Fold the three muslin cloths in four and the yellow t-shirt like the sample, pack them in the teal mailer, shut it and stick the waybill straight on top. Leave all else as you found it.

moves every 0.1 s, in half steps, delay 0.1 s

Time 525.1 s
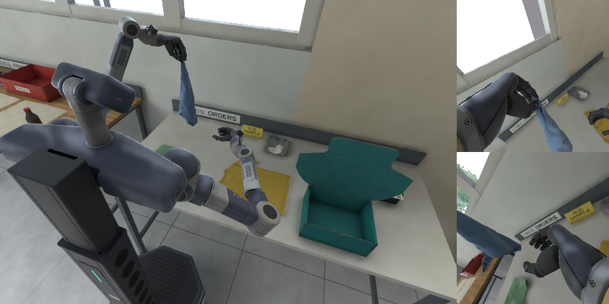C541 R493674483412517545546500589040t515519624i521574625m504574625r487575622l473576609e535669360 L453600513547588503440534427000t515459623i521445624m504445625r488449622l473446610e372631480

L496582501
L494520499
hold
hold
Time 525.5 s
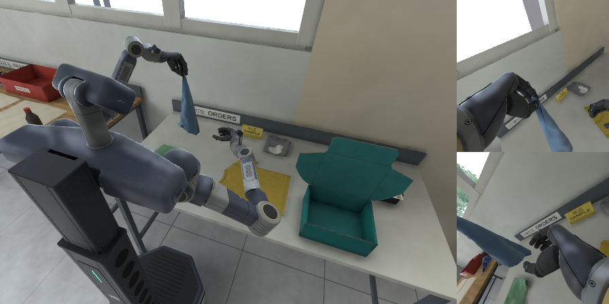C541 R493674484412518545546500589040t515519624i521574625m504574625r487575622l473576609e535669360 L452611514547588503441534427000t515459623i521445624m504445625r488449622l473446610e369640481

L499498496
hold
hold
hold
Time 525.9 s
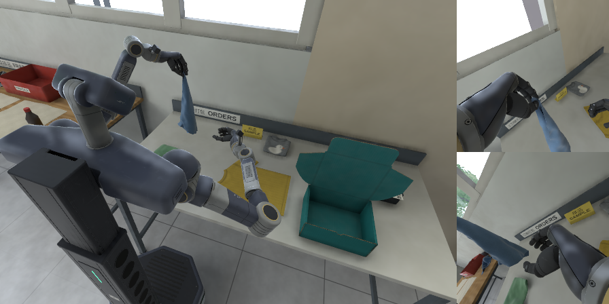C541 R493674484412518545546500589040t515519624i521574625m504574625r487575622l473576609e535670360 L452611514547588503441534427000t515459623i521445624m504445625r488449622l473446610e369640481

hold
hold
hold
hold
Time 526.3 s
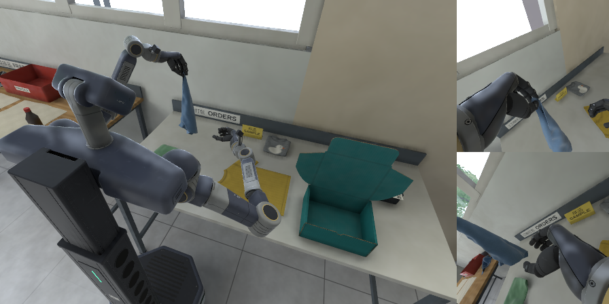C541 R493674484412518545546500589040t515519624i521574625m504574625r487575622l473576609e535670360 L452611514547588503441534427000t515459623i521445624m504445625r488449622l473446610e369640481

hold
hold
hold
hold
hold
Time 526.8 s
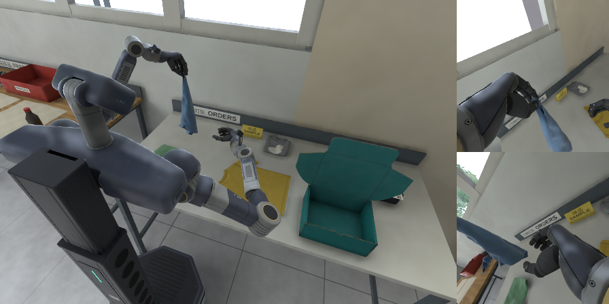C541 R493674484412518545546500589040t515519624i521574625m504574625r487575622l473576609e535670360 L452611514547588503441534427000t515459623i521445624m504445625r488449622l473446610e369640481

hold
hold
hold
hold
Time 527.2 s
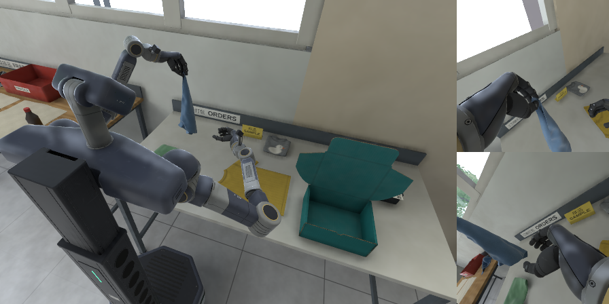C541 R493674484412518545546500589040t515519624i521574625m504574625r487575622l473576609e535670360 L452611514547588503441534427000t515459623i521445624m504445625r488449622l473446610e369640481

hold
hold
hold
hold
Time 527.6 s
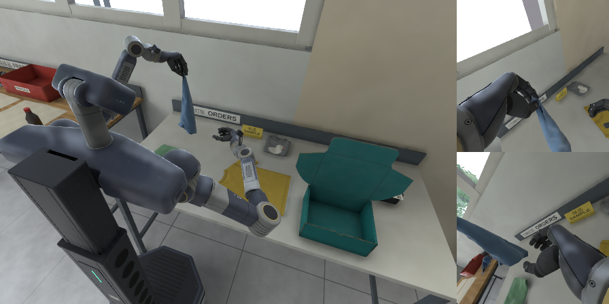C541 R493674484412518545546500589040t515519624i521574625m504574625r487575622l473576609e535670360 L452611514547588503441534427000t515459623i521445624m504445625r488449622l473446610e369640481

hold
hold
hold
hold
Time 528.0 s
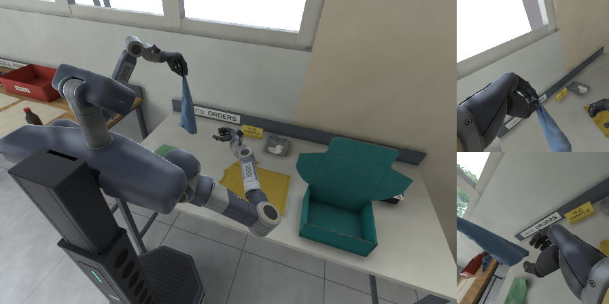C541 R493674484412518545546500589040t515519624i521574625m504574625r487575622l473576609e535670360 L452611514547588503441534427000t515459623i521445624m504445625r488449622l473446610e369640481

hold
hold
hold
hold
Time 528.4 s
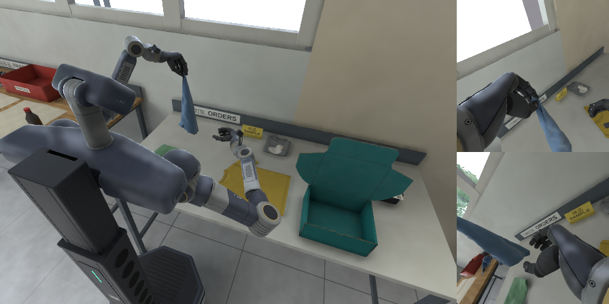C541 R493674484412518545546500589040t515519624i521574625m504574625r487575622l473576609e535670360 L452611514547588503441534427000t515459623i521445624m504445625r488449622l473446610e369640481

hold
hold
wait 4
R498498498500502500500 L498500498500498500500
R495500497 L500500500500494498500
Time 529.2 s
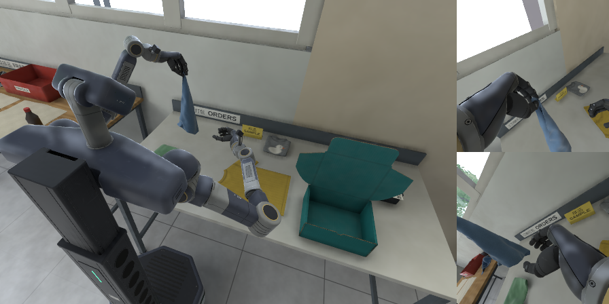C541 R493674484413518545546500589040t515519624i521574625m504574625r487575622l473576609e535669360 L452611514547588503441534427000t515459623i521445624m504445625r488449622l473446610e369640481

R495500497502504500500 L502498502500490498500
R495498497502506500500 L502498502500486498500
R493498495500506500500 L502500502499484496500
R491500496500506500500 L505500503499482496500
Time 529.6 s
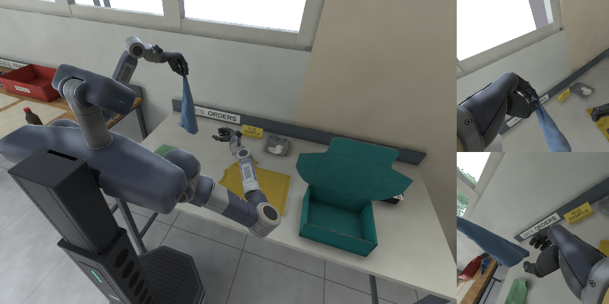C541 R493674483414517548549500587040t515519624i521574625m504574625r487575622l473576609e535669358 L453611515548588507448535422000t515459623i521445624m504445625r488449622l473446610e370640481

R491500498500506500500 L505498505499480496500
R491500498500506500500 L505498503499480496500
R491500496500506500500 L505500503499480496500
R491500496500506500500 L505500503499480496500
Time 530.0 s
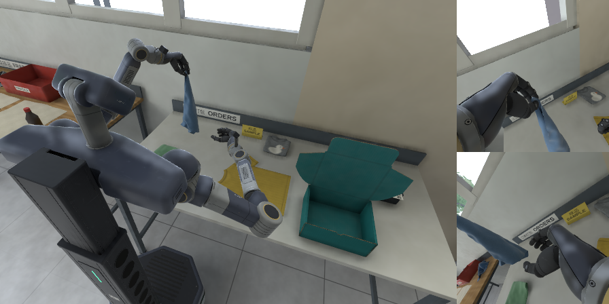C541 R492674483416517552553500585040t515519624i521574625m504574625r487575622l473576609e536667358 L455611516549586512459535416000t515459623i521445624m504445625r488449622l473446610e371639481

R493500497500508500500 L504498501499480496500
R491500498500508500500 L504498501499482496500
R491500496500506498500 L505500503499482496500
R491500496500506498500 L505500503500480498500
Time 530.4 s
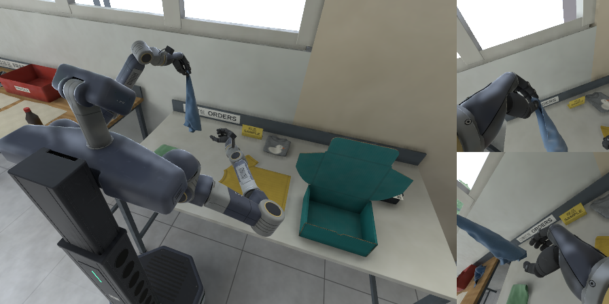C541 R490675483419517556557500582040t515519624i521574625m504574625r487575622l473576609e537664358 L456611517549585519473535410000t515459623i521445624m504445625r488449622l473446610e373638481

R491500498500506500500 L506498501499480496500
R491500498500506500500 L506498501499480496500
R491500498500506500500 L504500501499480496500
R493498497500508500500 L504498501499482496500
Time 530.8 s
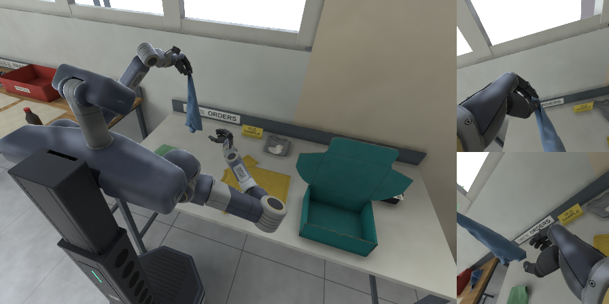C541 R489675483422518560561500579040t515519624i521574625m504574625r487575622l473576609e539659359 L458611518548584525488535407000t515459623i521445624m504445625r488449622l473446610e377636480

R491498496500508500500 L504500501499482496500
R489500496500506500500 L504500501499480496500e514484497
R491500498500506500500e500496510 L504500501499480496500
R491500498500506500500e500496510 L504498501499480496500t501497499
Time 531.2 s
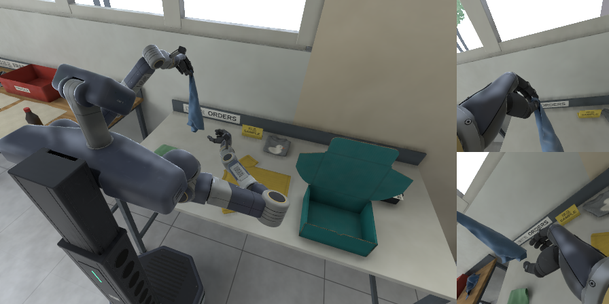C541 R488675483426518564566500576040t515519624i521574625m504574625r487575622l473576609e540654361 L460611519546582532505534406000t515459622i521445624m504445625r488449622l473446610e380633480

R491500498500506500500e503492512 L506498501499482496500
R491500498500508500500e505488515 L506500501499482496500
R491500496500508500500e503488516 L506498499499480496500
R491500496500506500500e505488511 L504498499499480496500
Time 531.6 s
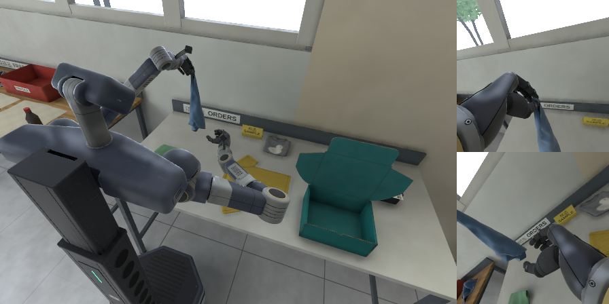C541 R486676483429518568570501572040t515519624i521574625m504574625r487575622l473576609e541652364 L462611520544581538519533408000t515459622i521445624m504445625r488449622l473446610e386630478

R491500498502506500500e503490516 L504498499499482496500
R491500498500506500500e501494516 L504500501499480496500
R491500498500506498500e501498514 L504500501499480496500
R491500496500508498500e501496516 L506498499499482496500
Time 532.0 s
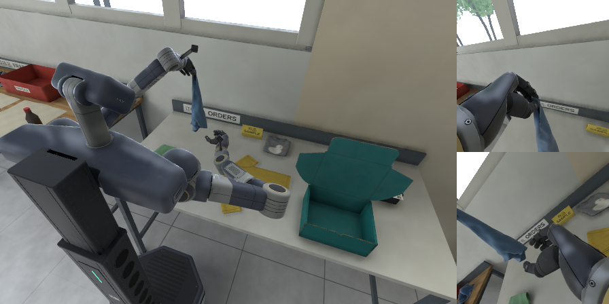C541 R485676482432517571573500569040t515519624i521574625m504574625r487575622l473576609e541651365 L463611521541581543532532411000t515459622i521445624m504445625r488449622l473446610e389628477

R491500496500508500500e501498516 L506498499499480496500
R491500498500506500500e501500514 L504498499499480496500
R491500498500506500500e501498516 L504500499499482496500
R489500498500506500500 L506498501499482496500
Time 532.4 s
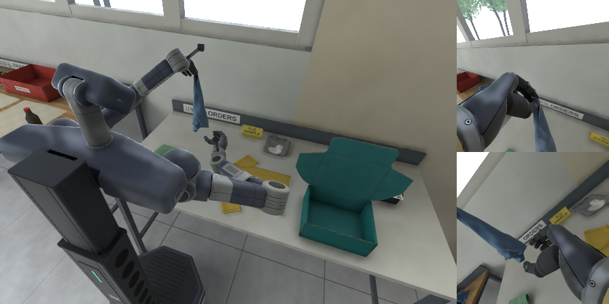C541 R484676482436518575576500565040t515519624i521574625m504574625r487575622l473576609e542650368 L465611521536580548546530416000t515459622i521445624m504445625r488449622l473446610e395626475

R489500498500506500500 L504498501499480496500
R491500496500506500500 L504498499499480496500
R491500496500506500500 L503500497499482496500
R491498498500506500500 L503498497500486498500
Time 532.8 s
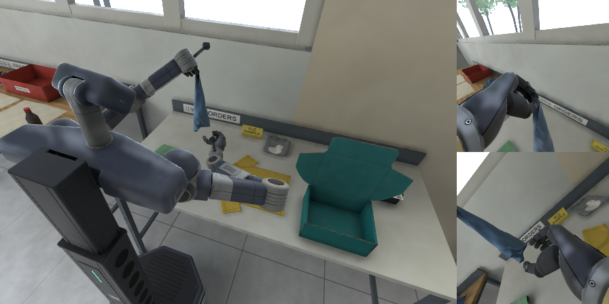C541 R483677482440518578580500561040t515519624i521574625m504574625r487575622l473576609e542651372 L466611521531579552560527424000t515459622i521445624m504445625r488449622l473446610e403623471

L502498498500490498500
R496498499502502500500 L500498498500492498500
R496500499
hold
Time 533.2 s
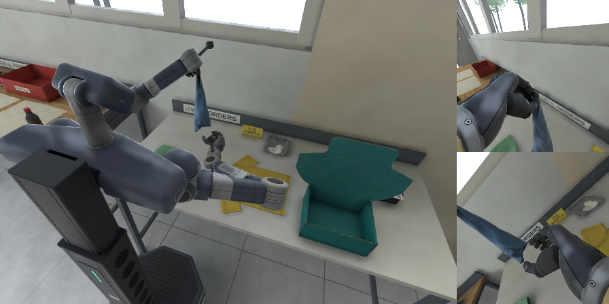C541 R482676482442517580581500559040t515519624i521574625m504574625r487575622l473576609e542651373 L467611521528579554565526429000t515459622i521445624m504445625r488449622l473446610e406622469

R498498498 L496500499
hold
hold
hold
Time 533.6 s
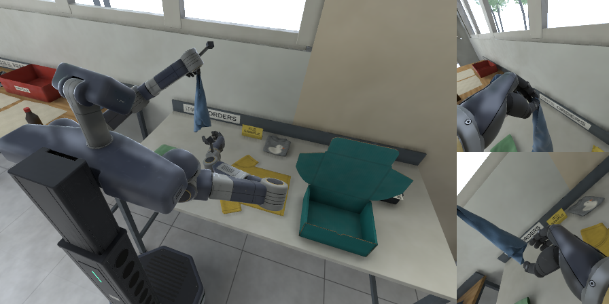C541 R482677482442517580581500559040t515519624i521574625m504574625r487575622l473576609e542652373 L467611521528579554565526429000t515459622i521445624m504445625r488449622l473446610e406622469

hold
hold
hold
hold
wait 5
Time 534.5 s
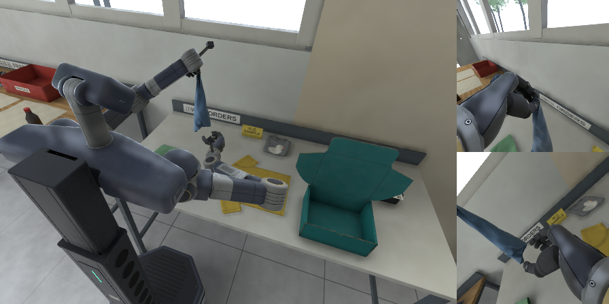C541 R482677482442517580581500559040t515519624i521574625m504574625r487575622l473576609e542652373 L467611521528579554565526429000t515459622i521445624m504445625r488449622l473446610e406622469

hold
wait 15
L495498497500504500500
R500498500500498500500 L491498496500508502500
R500498500500496500500 L487500495501512504500
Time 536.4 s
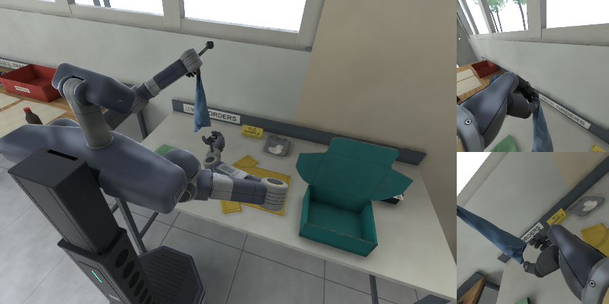C541 R482677482442517580581500559040t515519624i521574625m504574625r487575622l473576609e542652373 L467611521529579554564526428000t515459622i521445624m504445625r488449622l473446610e406622469

R500496500500494500500 L487500495501516504500
R502496500500492500500 L484498493501520504500
R502496502500492498500 L482498492501524506500
R502496502500492498500 L482498492501524506500
